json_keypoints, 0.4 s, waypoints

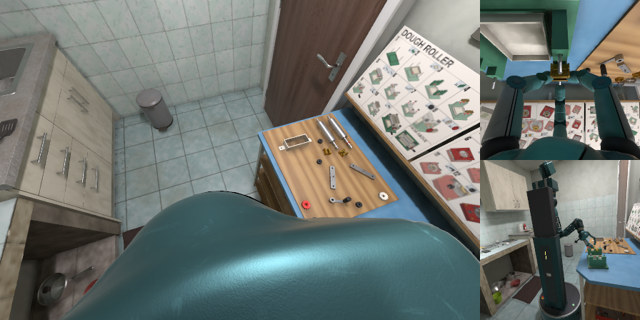R -46 -412 122, 11 -62 -78, 91 -25 33, 21, tips 0 -21 152, 18 11 152, -12 7 149. Base. Camera 91 -22 781, 45 -16 -88, -34 -94 0
{"arm": {"points": [-59.3, -337.4, 215.0, -65.0, -406.9, 115.2, -27.2, -417.1, 128.7], "thumb": [0.0, -21.4, 152.2], "index": [18.4, 10.6, 152.1], "middle": [-12.3, 7.1, 149.4]}, "base": [0.0, 0.0, 0.000]}

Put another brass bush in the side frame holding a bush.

{"arm": {"points": [-59.0, -336.9, 208.4, -57.9, -408.2, 111.0, -33.8, -414.8, 119.6], "thumb": [0.0, -15.9, 150.2], "index": [11.2, 6.8, 149.1], "middle": [-12.2, 6.8, 149.3]}}
